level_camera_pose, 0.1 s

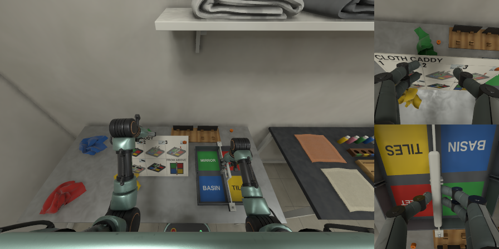R 249 738 316, 0 100 0, -100 0 -1, 14, tips 0 -16 145, 12 15 146, -12 15 146. L -223 544 399, 0 87 50, 100 0 0, 59, tips 0 39 146, 12 -38 147, -12 -38 147. Base. Head 0 49. Camera 1675, 0 75 66, 100 0 0
R562685329500600500400500499014t500500500i500500500m500500500 L444636350500587550600500500059t500500500i500500500m500500500 B500500500 E500500

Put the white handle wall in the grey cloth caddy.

R562685329500600500400500499026t500492500i500509500m500508500 L444636350500587550600500500060
